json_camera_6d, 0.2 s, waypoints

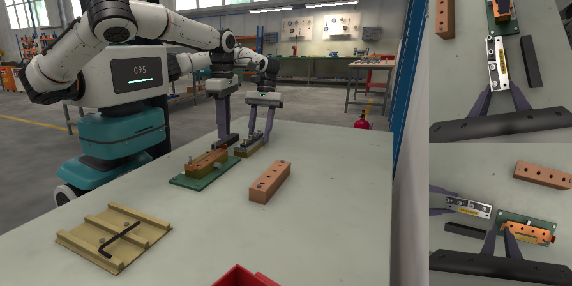R 29 -31 845, 4 94 34, -44 33 -84, 20. L 157 -16 1001, -15 99 3, -86 -15 50, 48. Base. Camera 1137, -3 -95 -33
{"right": {"position": [0.029, -0.031, 0.845], "rotation": [0.899, 0.114, -0.423, -0.436, 0.326, -0.839], "gripper": 0.020}, "left": {"position": [0.157, -0.016, 1.001], "rotation": [-0.496, -0.046, -0.867, -0.855, -0.147, 0.497], "gripper": 0.048}, "base": [0.000, 0.000, 0.000]}

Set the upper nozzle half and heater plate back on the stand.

{"right": {"position": [0.039, -0.034, 0.848], "rotation": [0.987, -0.008, -0.158, -0.141, 0.404, -0.904], "gripper": 0.020}, "left": {"position": [0.156, -0.018, 1.001], "rotation": [-0.498, -0.052, -0.865, -0.853, -0.148, 0.500], "gripper": 0.038}, "base": [0.000, 0.000, 0.000]}
